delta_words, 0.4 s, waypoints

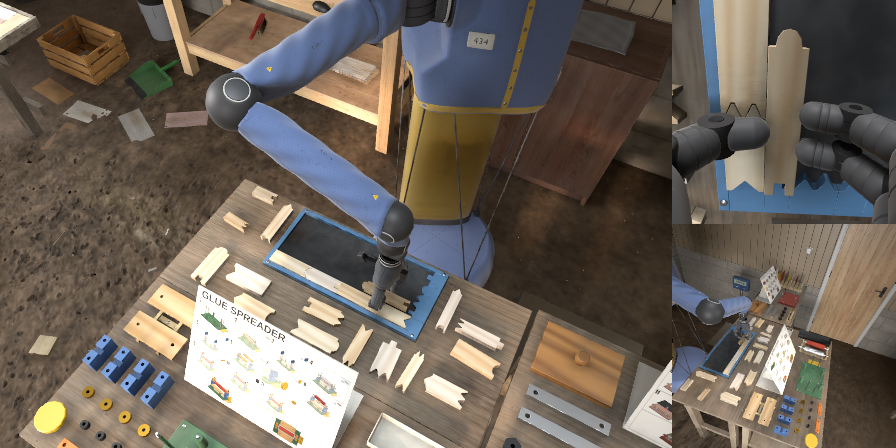R 124 1281 683, 0 100 0, 50 0 87, 20, tips 0 -22 158, 15 20 160, -15 20 160. Base. Camera 1326, -1 81 58, 100 1 0

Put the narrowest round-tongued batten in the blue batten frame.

R right 1 down 16 near 1 tipaway 0 close 15t500506497i500495498m500495498 B500500500
